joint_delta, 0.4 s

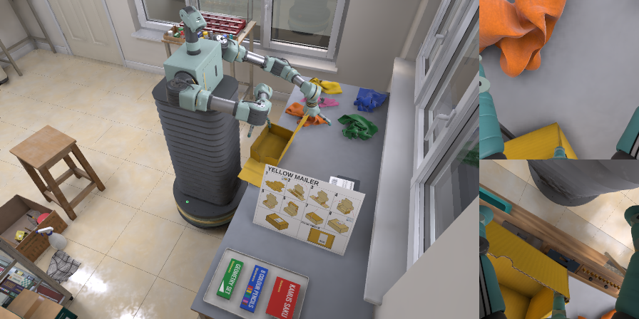R joints 82 -4 -108 102 116 -92 42, 305 79 837, -17 -9 -98, -3 100 -8, 142, tips 0 -92 141, 79 46 141, -78 45 142. L joints 62 28 -66 73 93 -114 -103, 597 238 820, 7 13 -99, 100 0 7, 142, tips 0 108 127, 92 -53 133, -105 -60 117. Torso joints 385. Base. Camera 752 -1171 2036, -27 61 -75, 93 37 -3

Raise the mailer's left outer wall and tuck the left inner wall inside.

R499501499501498501498500t500500500i500500500m502500500 L497493491506481501515500t500500500i504498495m501501497 B500500500
